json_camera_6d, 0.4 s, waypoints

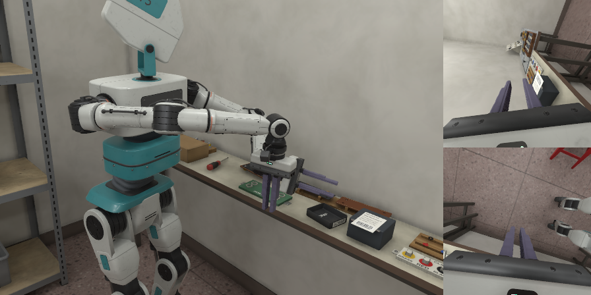R 146 181 1116, -4 94 34, -83 -22 52, 14. L 369 138 1211, 88 29 -37, -26 96 14, 32. Base. Camera 1518, 4 -94 -34
{"right": {"position": [0.146, 0.181, 1.116], "rotation": [-0.563, 0.263, -0.784, -0.826, -0.223, 0.518], "gripper": 0.014}, "left": {"position": [0.369, 0.138, 1.211], "rotation": [-0.391, 0.030, -0.920, -0.260, 0.955, 0.142], "gripper": 0.032}, "base": [0.000, 0.000, 0.000]}

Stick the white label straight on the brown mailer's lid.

{"right": {"position": [0.141, 0.180, 1.116], "rotation": [-0.555, 0.257, -0.791, -0.831, -0.224, 0.510], "gripper": 0.014}, "left": {"position": [0.419, 0.246, 1.216], "rotation": [-0.220, 0.057, -0.974, -0.256, 0.960, 0.114], "gripper": 0.032}, "base": [0.000, 0.000, 0.000]}
